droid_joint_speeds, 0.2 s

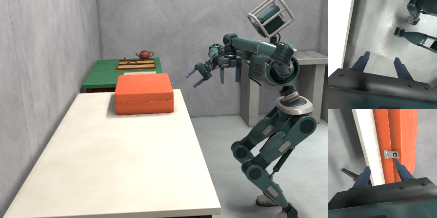R joints 90 46 -90 132 -143 82 -7, 487 -124 120, 79 8 -60, 60 7 80, 70. L joints 142 61 -116 121 -59 96 -23, 337 253 207, 0 0 -100, -98 -18 0, 70. Torso joints 251. Base. Camera 789 2173 688, -5 -95 -31, -100 7 -3

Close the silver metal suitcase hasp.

[0.02, 0.05, 0.03, 0.09, 0.06, 0.01, -0.02, 0.37, 0.00, 0.00, 0.00, 0.01, 0.00, 0.00, 0.00, 0.37, 0.002, 0.000, 0.000, 0.00]
